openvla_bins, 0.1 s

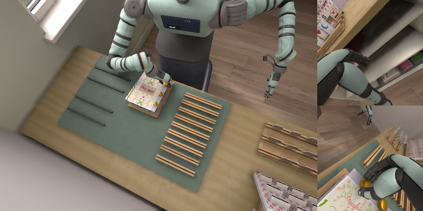R 35 -112 1101, 11 37 92, 93 28 -22, 21, tips 11 22 105, 18 55 106, 3 56 106. L 592 -97 1178, 10 37 92, 26 -91 33, 81, tips 13 10 103, 18 -89 104, 3 -90 105. Base. Camera 1832, -10 -37 -92

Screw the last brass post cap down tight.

128 128 128 128 128 128 91 128 128 128 128 128 128 128 128 128 128 128 128 128 128 128 255 128 128 128 128 128 128 128 128 128 128 128 128
